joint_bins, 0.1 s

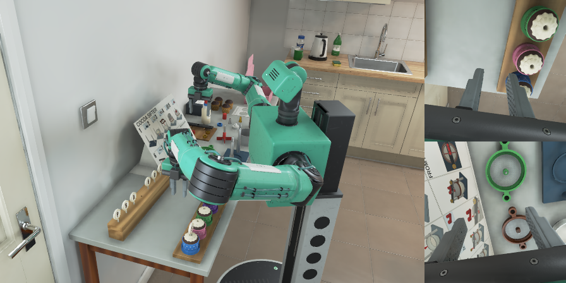R joints 93 98 -65 129 -72 112 -31, 328 -469 243, 1 0 -100, -92 40 -1, 77. L joints 119 33 -108 121 110 -79 -31, 448 99 176, 0 3 -100, -91 41 1, 30. Torso joints 591. Camera 483 1141 930, -12 -88 -47, -99 12 4

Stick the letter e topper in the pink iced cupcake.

128 128 128 128 128 128 128 178 125 115 130 118 128 129 130 70 128
